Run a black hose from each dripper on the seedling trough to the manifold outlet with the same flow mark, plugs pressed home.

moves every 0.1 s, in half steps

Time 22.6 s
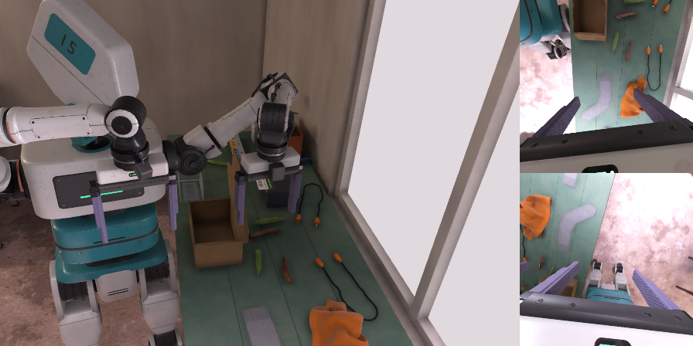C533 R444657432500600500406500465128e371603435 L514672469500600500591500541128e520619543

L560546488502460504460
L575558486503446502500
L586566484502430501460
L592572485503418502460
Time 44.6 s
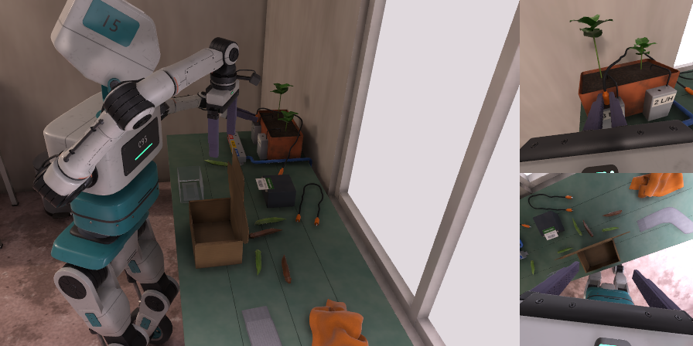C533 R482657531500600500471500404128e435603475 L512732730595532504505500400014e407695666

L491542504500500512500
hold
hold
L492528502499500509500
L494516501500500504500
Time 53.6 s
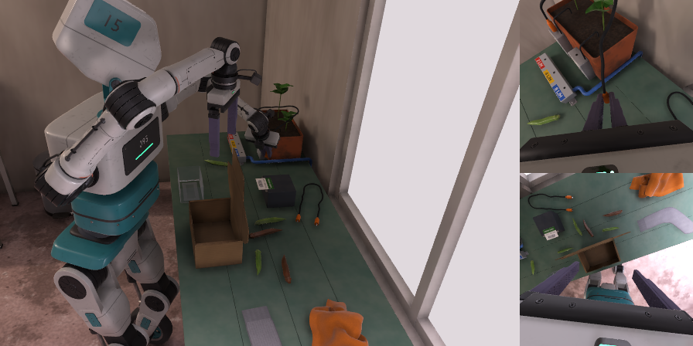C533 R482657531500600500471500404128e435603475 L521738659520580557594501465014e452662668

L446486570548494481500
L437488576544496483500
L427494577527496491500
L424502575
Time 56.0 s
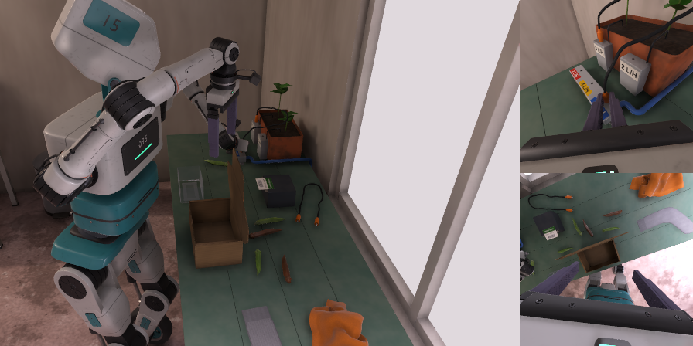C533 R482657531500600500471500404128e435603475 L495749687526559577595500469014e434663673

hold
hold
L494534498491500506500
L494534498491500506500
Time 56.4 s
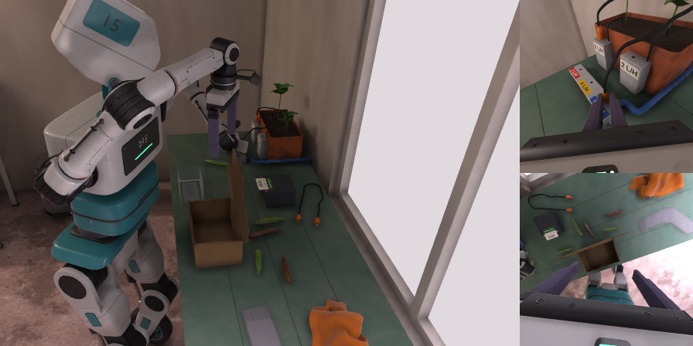C533 R482657531500600500471500404128e435603475 L495751687525559576595500468014e434663673

L494530498491500506500
hold
hold
L496522500492500505500
L498514499496500502500
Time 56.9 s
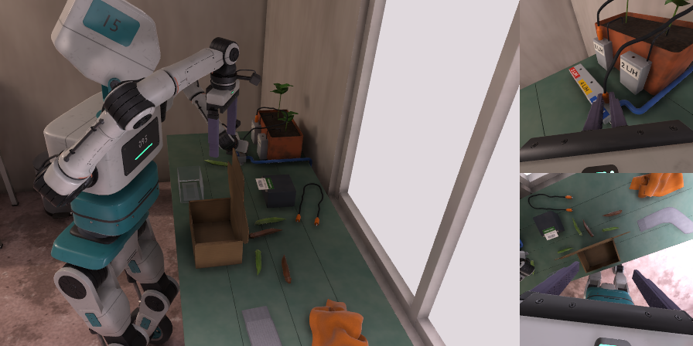C533 R482657531500600500471500404128e435603475 L495751687525560576595500469014e434663673

L498504499500500500500
L501496498501500498500
hold
L501494498
hold
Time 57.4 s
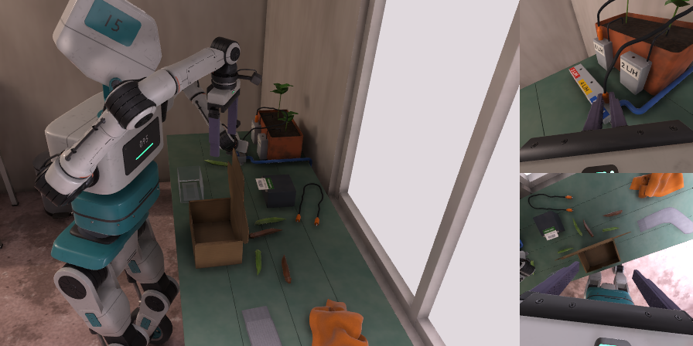C533 R483657532500600500471500404128e435603475 L495751687525559576595500469014e434663673

hold
L500498500500500500500
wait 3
L500500500500500500500
hold
hold
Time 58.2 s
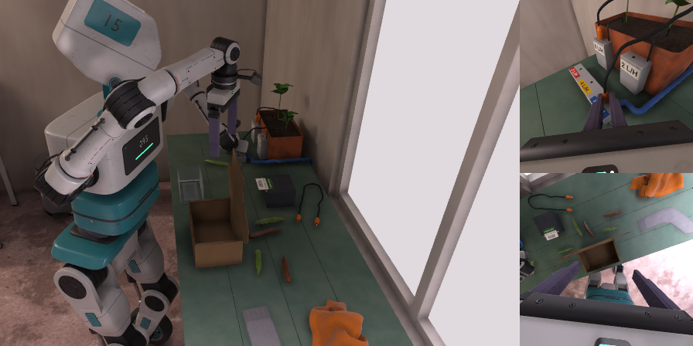C533 R482657531500600500471500404128e435603475 L495751687525560576595500469014e434663673

hold
L500500500500500500513
hold
hold
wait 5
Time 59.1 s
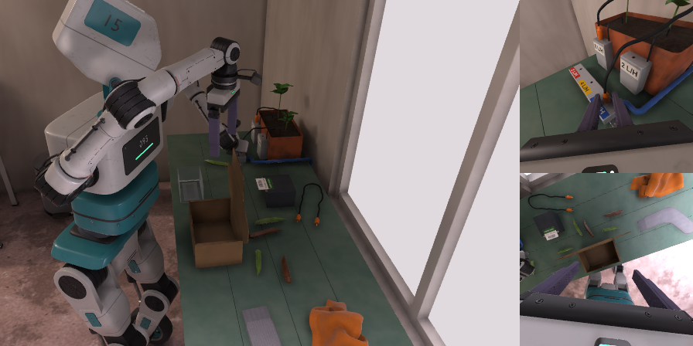C533 R482657531500600500471500404128e435603475 L495750687525560576595500469027e434663673

L492496479503500499500
L484492454501500498500
L479488432494500501500
L476482418488498504513
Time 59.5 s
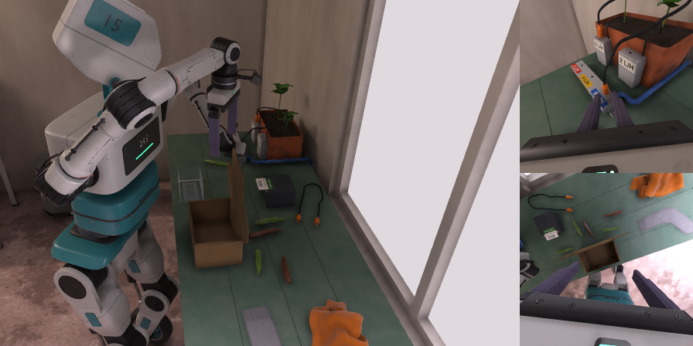C533 R482657531500600500471500404128e435603475 L492749678525561575595499469027e436663673

L489474405479498508500
L511466398467498510500
L536460399462498511500
L555458407459496512500
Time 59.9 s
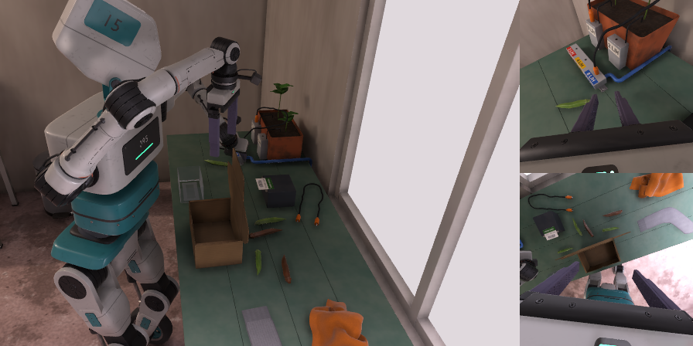C533 R482657531500600500471500404128e435603475 L494741656520577560595499470040e439663672

L568462408456496513500
L572468406454498513500
L571476403451498514500
L571482400451498514500
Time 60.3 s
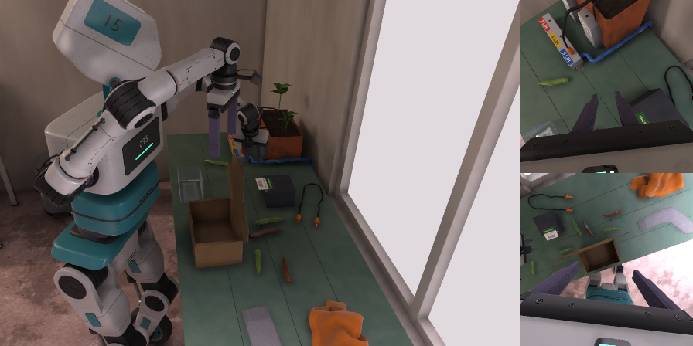C533 R482657531500600500471500404128e435603475 L510734635510595531596499473040e451662668

Re500500500 L570486398451496514500e561482468
L571490396449496513500
L573494397450496511500
L572500399450496511500
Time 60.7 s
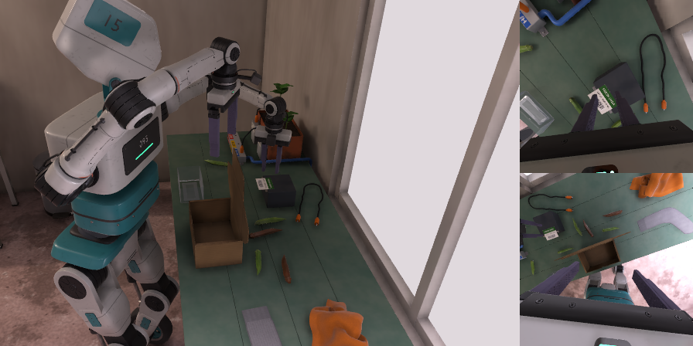C533 R482657531500600500471500404128e435603475 L525732612499600494597500476040e465659660

L575508401453496510500
L575516405456496510500
L573530411460496507500
L568542423465496506500e556534431
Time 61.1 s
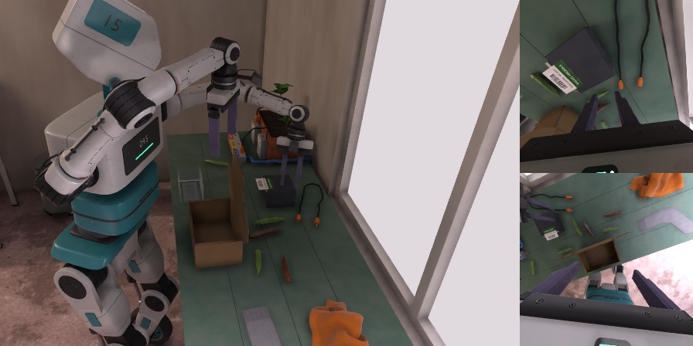C533 R482657531500600500471500404128e435603475 L542734591492592461598500479040e479663647

L554554442472498506500
L536558459479498503500
L517554477489498502500
L504544493
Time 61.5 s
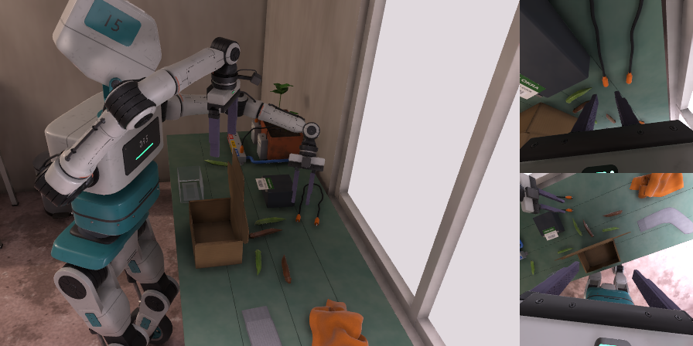C533 R483657531500600500471500404128e435603475 L551745581489583446598500480040e487672634

L501526498
hold
L499502502
L499502502500500500500
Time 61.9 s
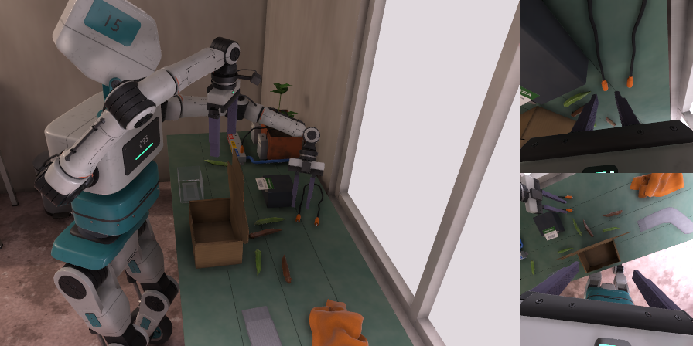C533 R482657531500600500471500404128e435603475 L551748581489584446598500480040e488673633

hold
hold
L498516496497500501500
L499534494496502500500
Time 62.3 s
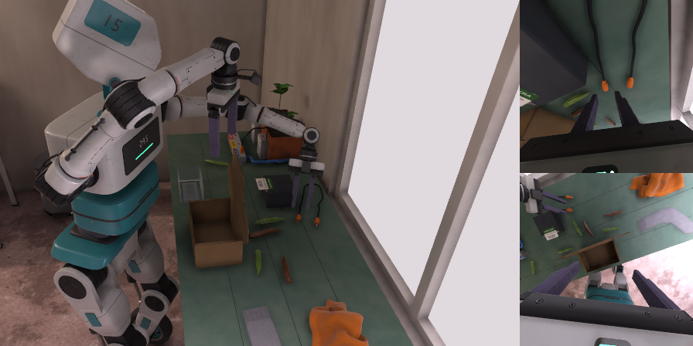C533 R482657531500600500471500404128e435603475 L551750580489583445598500480040e488674632

L499540494496502500500
L497538493494500501500
L497532493497500501500
L498524496
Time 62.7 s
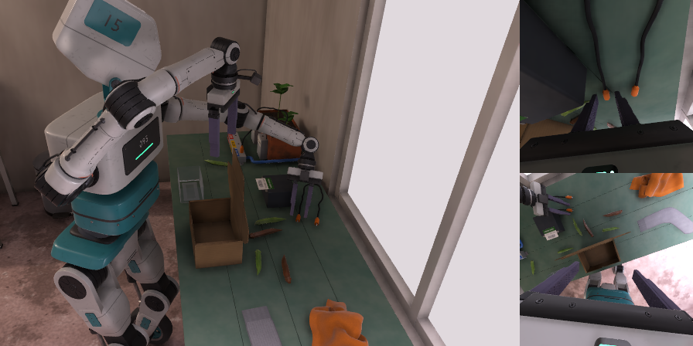C533 R482657531500600500471500404128e435603475 L551758579488581443598500479040e488680629

L500512500
L500504500
hold
L500500500500500500460
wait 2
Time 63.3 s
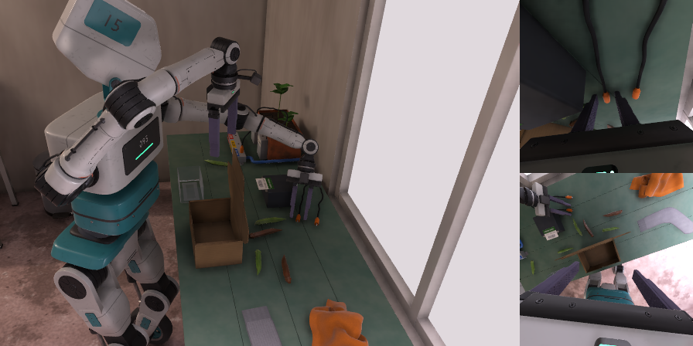C533 R482657531500600500471500404128e435603475 L550760579488581443598500479040e488681628

hold
hold
hold
hold
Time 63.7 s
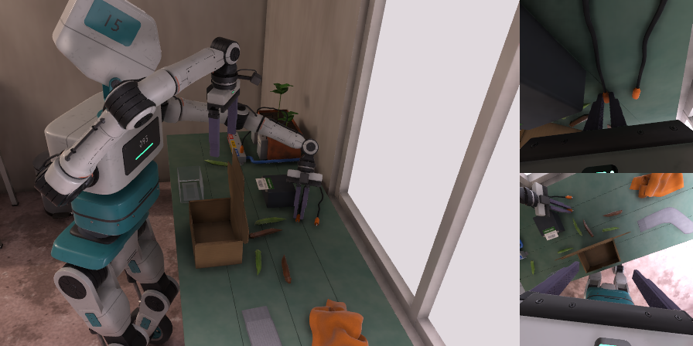C533 R482657531500600500471500404128e435603475 L550760579488581443598500479013e488681628

hold
L499476502
L497450505504500498500e497462531
L490430520509502496500
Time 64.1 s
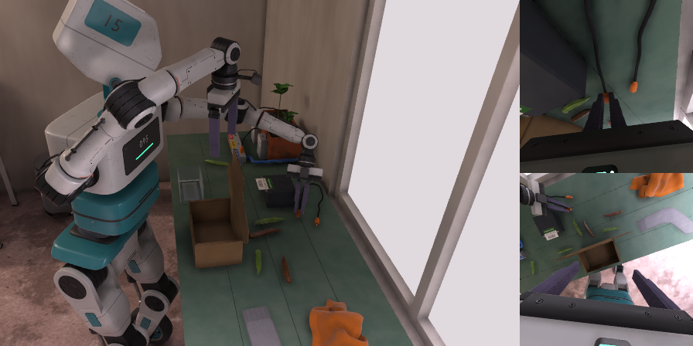C533 R482657531500600500471500404128e435603475 L550752580489583445598499479012e488677632

L480420539513504494500
L468414558519504493500
L458414573521504492500
L453418581524506492500
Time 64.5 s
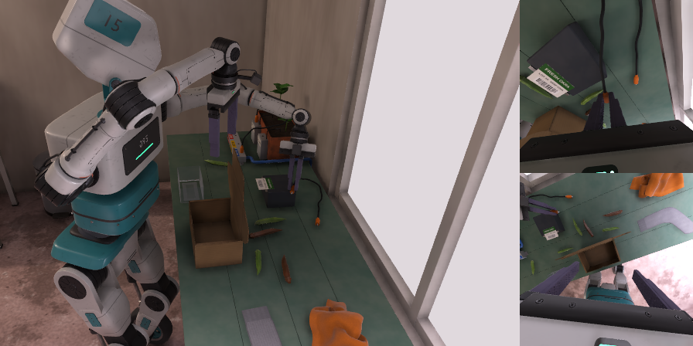C533 R482657531500600500471500404128e435603475 L543734594494591458597496476012e479665647

L452420583526506493500
L452420586527506491500e444466550
L453420589530508491500e443472544
L451426592531508489500e444482540
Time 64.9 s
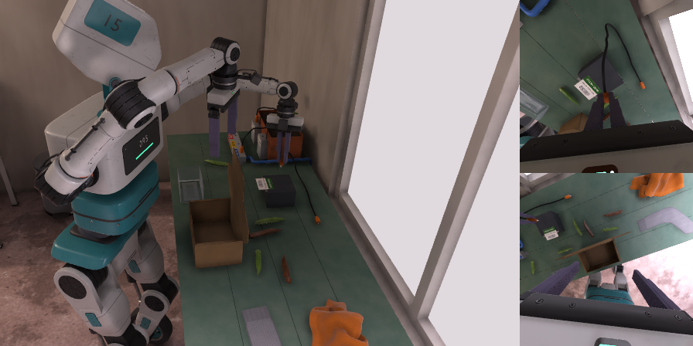C533 R482657531500600500471500404128e435603475 L532716613501598478595493470012e466657659

L450432596534506488500
L450444604534506488500
L450458613535508489500
L450476620535508489500
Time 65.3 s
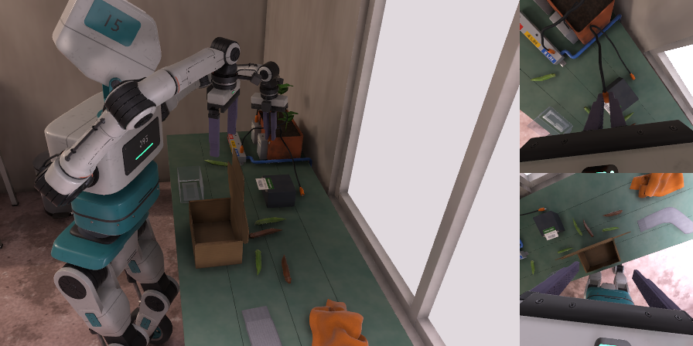C533 R482657531500600500471500404128e435603475 L521705636511599503593491464013e452658667

L450490623534506488500
L452498624534506488500
L452502624536506488500
L453508622536506488500e405536515
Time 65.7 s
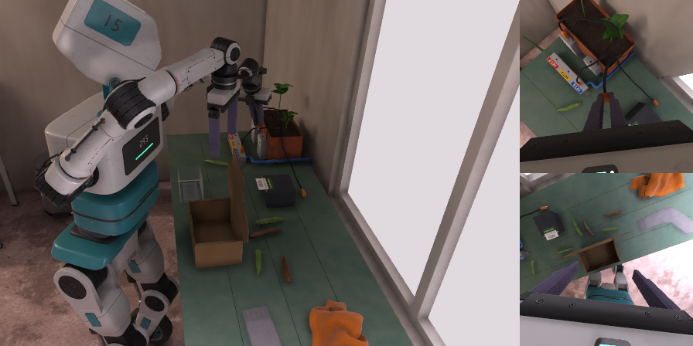C533 R482657531500600500471500404128e435603475 L510705663521594528590492457013e434665673

L454516620534506488500e403538507
L456526617532506487500e396534500
L458536613532506487500e391528492
L459546609532506487500e392522483
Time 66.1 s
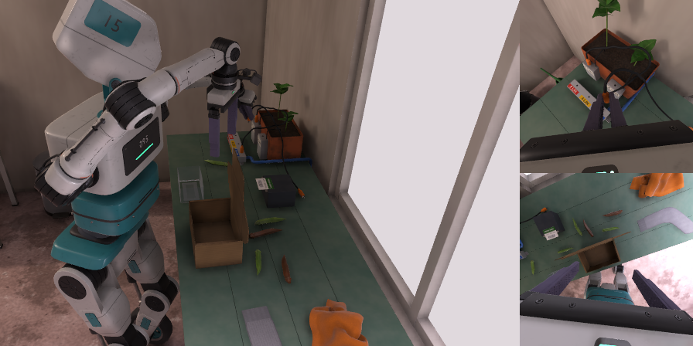C533 R482657531500600500471500404128e435604475 L501712689532582548587495451013e411673674

L462556604530506486500e404518476
L464562601527504487500e415516474
L464566598526504488500e427518473
L464568593524504489500e443522473
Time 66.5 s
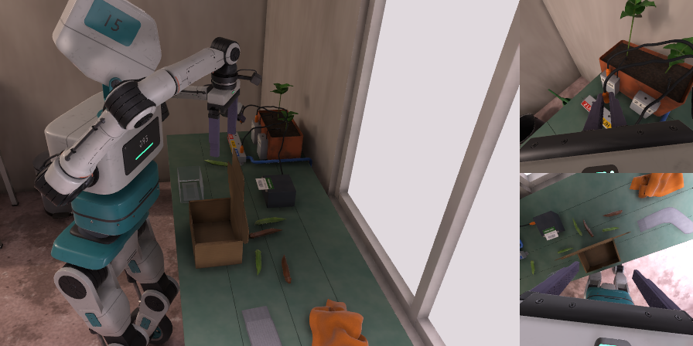C533 R482657531500600500471500404128e435603475 L493726711540567562585498447013e392676668

L470570585521504490500e461514480
L476568568517504492500e484498492
L482566548513502494500e499492502
L491556525e510494506
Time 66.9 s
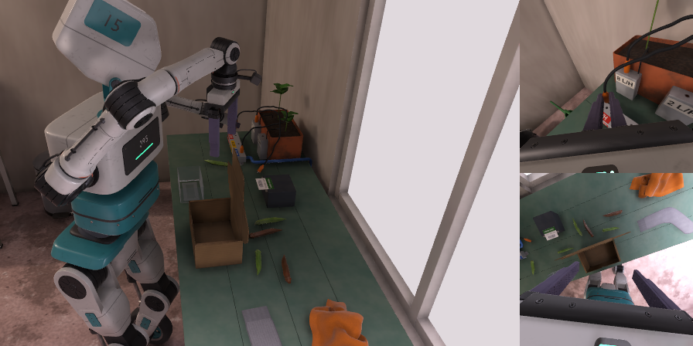C533 R482657531500600500471500404128e435603475 L488740725545557569584500445013e387677666

L499542509503500499500e516496508
L499524502e510494506
Le505496503
L500500500
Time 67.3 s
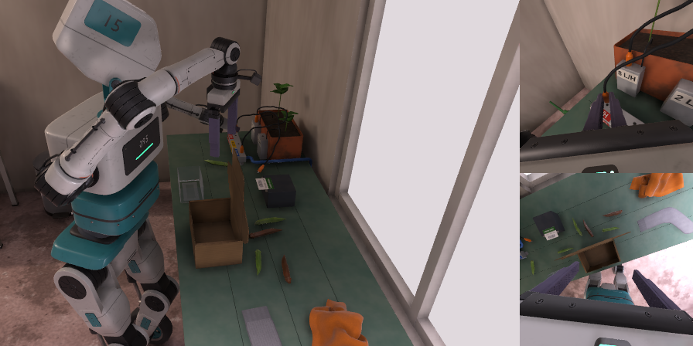C533 R482657531500600500471500404128e435603475 L488745725545556569583500445013e389677667

hold
hold
L499508502498500499500
L497516501497500501500
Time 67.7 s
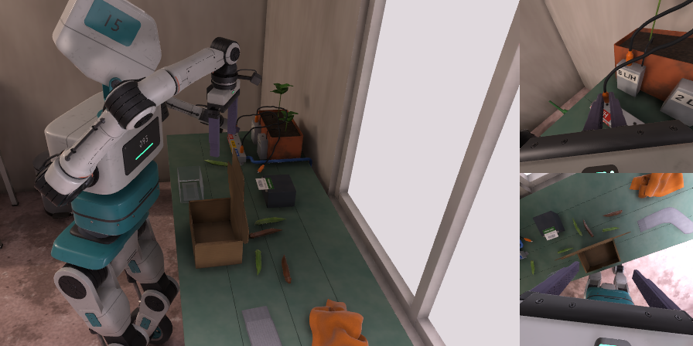C533 R482657531500600500471500404128e435603475 L487746725545557569583500445013e389677667

L497518501
L500516500
L500514500497500501500
L497514501496500502500
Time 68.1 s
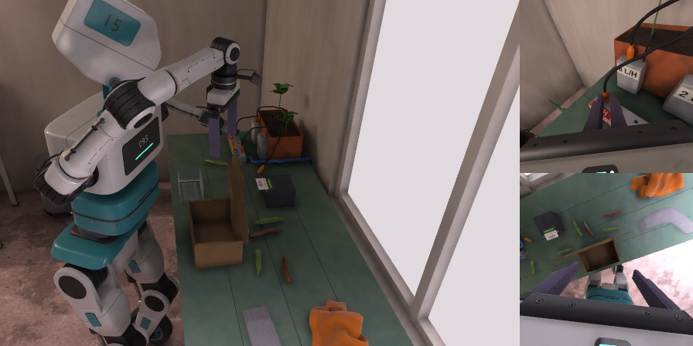C533 R482657531500600500471500404128e435603475 L487748725545558568583500445013e390677667

L496522500495500504500
L494530498495498504500
L494534498493498503500
L493538500492500505500
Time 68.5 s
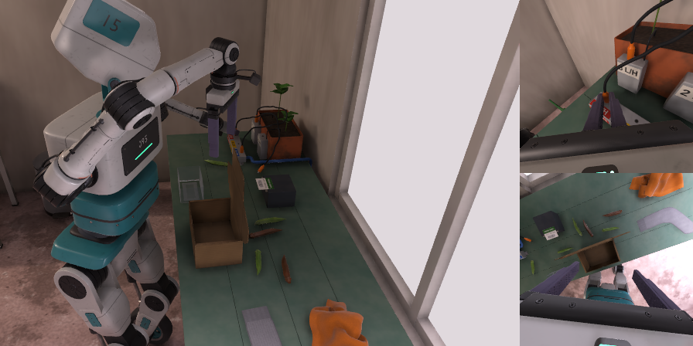C533 R482657531500600500471500404128e435603475 L487749725545557569584500445014e391678667

L493538500491500506500
hold
hold
L496522500495500504500e500502500
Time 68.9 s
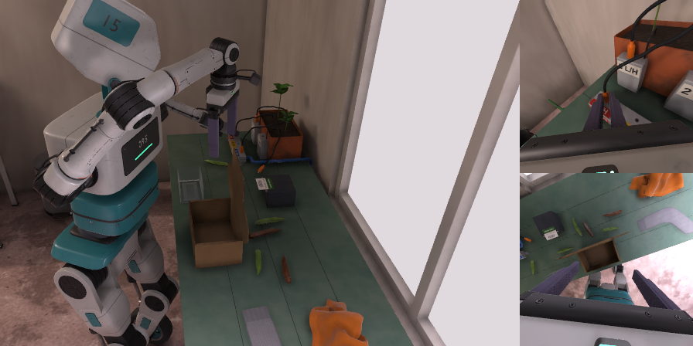C533 R482657531500600500471500404128e435603475 L487750725545557568583500445013e391678667

L498514499496500502500e498504499
L500506500497500501500
L500500500500500500500
L501498498
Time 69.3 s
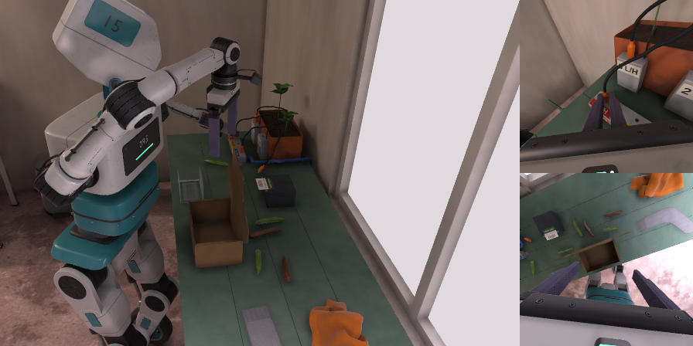C533 R482657531500600500471500404128e435604475 L487750725545557568583500445013e390679667

hold
hold
L503498499500500500513
hold
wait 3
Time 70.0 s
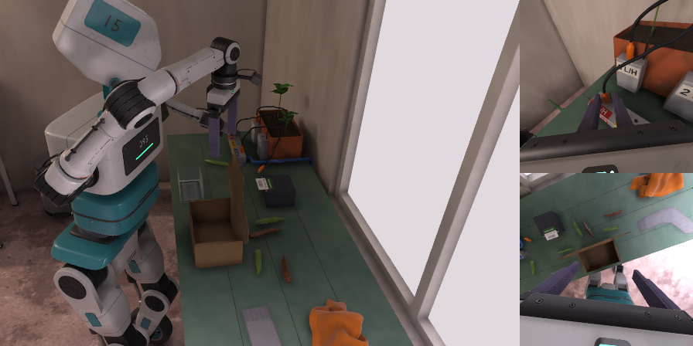C533 R482657531500600500471500404128e435603475 L488750725545557568583500445026e390679667

L497500501
hold
hold
hold
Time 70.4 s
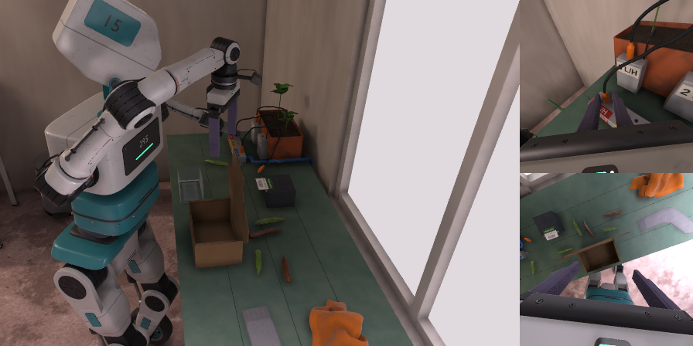C533 R482657531500600500471500404128e435604475 L487750725545557568583500445026e390679667

L486498481e488490497
L471496460e479472496
L459488441496500502500e475444498
L455482426492502505513e480418502
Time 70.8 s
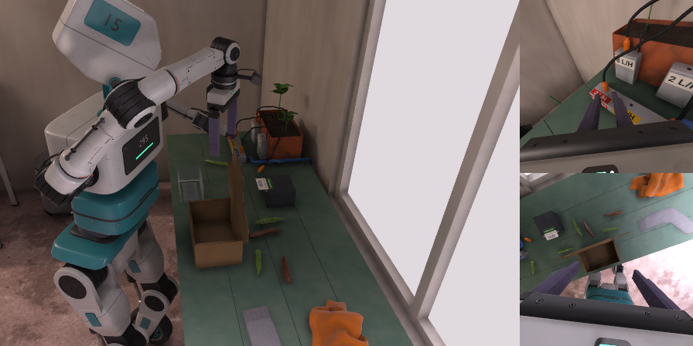C533 R482657531500600500471500404128e435603475 L481748715545559567583500444026e386672666

Re499502502 L458476409486504507500e497392505
L468474394481506511500e512386503
L493478384476506515500e526418504
L519484384474508519500e541450510
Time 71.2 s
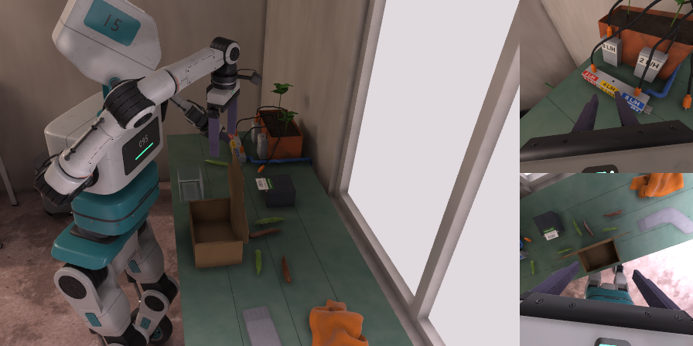C533 R482657531500600500471500404128e435603475 L476742692541572555581499441039e388651667

L547492393474510522500e567474521
L570498402476512523500e590496529
L585500412476512523500e602514530
L590500418475512520500e605528522
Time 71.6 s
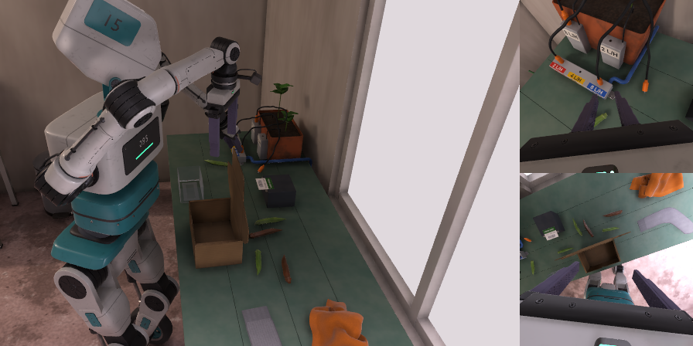C533 R482657531500600500471500404128e435603475 L492742671532587537575501434039e406649672

L591496420477510518500e605536515
L586496424479510518500e606536506
L572508439484508514500e591532499
L556524457489506510500
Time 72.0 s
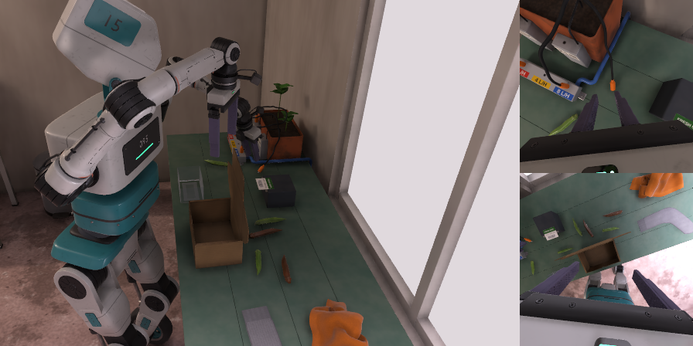C533 R483657531500600500471500404128e435603475 L509743656522595523571501429039e428657674

L536532480
L517534499
L507522504498500499500
hold
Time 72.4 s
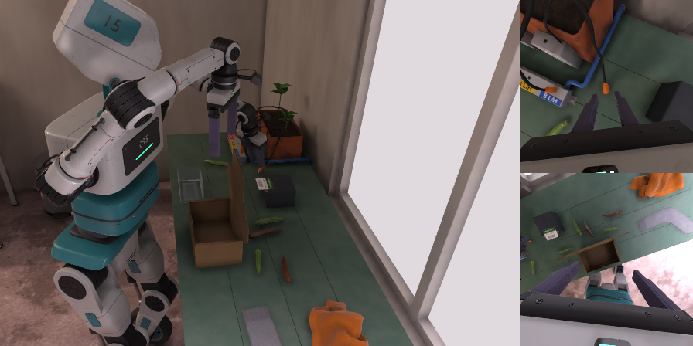C533 R482657531500600500471500404128e435603475 L513748655521596521570500429039e435659673

hold
hold
L504512505501500503500
L508524510500500504500
L511530512500502504500
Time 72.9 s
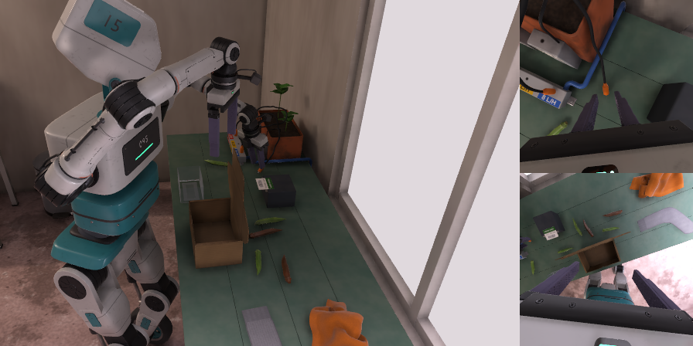C533 R482657531500600500471500404128e435603475 L514751656519596521570501429039e437660673

L513532513501502506500
L512530510501502506500
L510526511500500504500
L508520510
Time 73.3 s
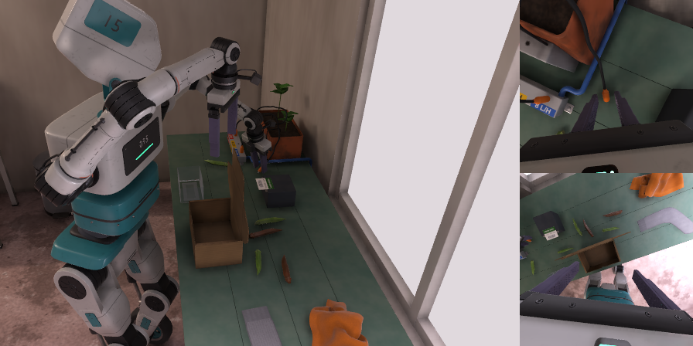C533 R482657531500600500471500404128e435603475 L516757659516597521570504428039e442662671

L507514507
hold
hold
L500500500500500500460
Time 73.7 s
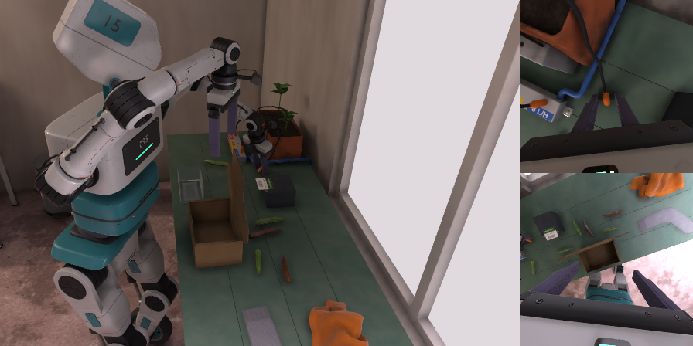C533 R482657531500600500471500404128e435603475 L517759660515597521570504428039e443663671

hold
hold
hold
hold
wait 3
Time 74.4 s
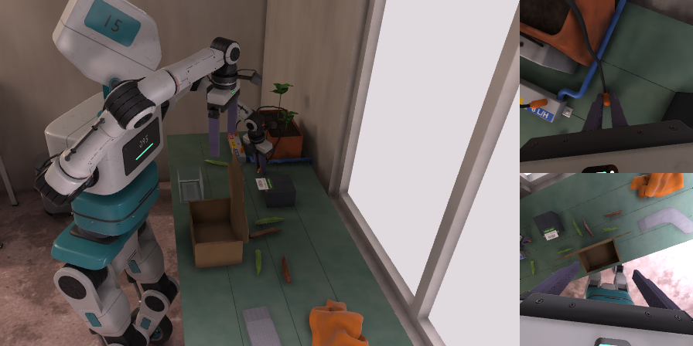C533 R482657531500600500471500404128e435603475 L517759660515597521570504428014e443663671

hold
hold
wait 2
L502476501502500497500
L501450503507498493500
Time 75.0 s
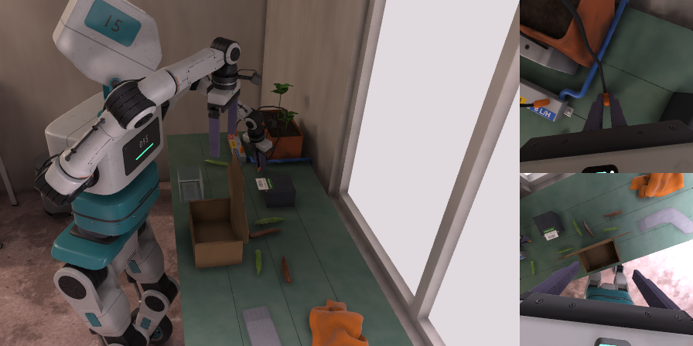C533 R483657531500600500471500404128e435603475 L517756660517596522570504428014e443662671

L501432513515492484500
L503424521523488472500
L504420527529486462500
L507420530534486458500
